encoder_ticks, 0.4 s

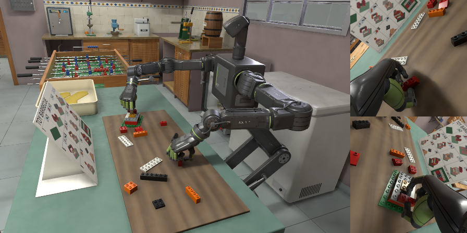R joints 84 19 -82 66 98 -58 -27, 588 2 47, 2 2 -100, 35 93 2, 4, tips 18 33 106, 24 58 108, 7 45 63, -11 43 56, -22 41 51. L joints 103 96 -109 112 83 -47 5, 413 439 17, 0 -1 -100, -98 21 -1, 15, tips 17 -26 107, 17 -68 107, 7 -43 74, -10 -40 66, -21 -39 60. Torso joints 345. Base. Camera 606 1221 581, -19 -89 -42, -98 19 4
3006,2266,1118,2803,3164,1384,1742,4,18,33,106,24,58,108,7,45,63,-11,43,56,-22,41,51,3215,3141,804,3318,2998,1514,2107,15,17,-26,107,17,-68,107,7,-43,74,-10,-40,66,-21,-39,60,345,0,0,2048

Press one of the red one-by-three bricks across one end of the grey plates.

3005,2266,1118,2802,3164,1384,1739,0,18,33,106,23,57,108,7,45,63,-10,42,56,-21,41,51,3216,3142,805,3319,2999,1512,2106,8,17,-31,107,17,-63,108,7,-44,74,-10,-40,66,-21,-39,60,345,0,0,2048
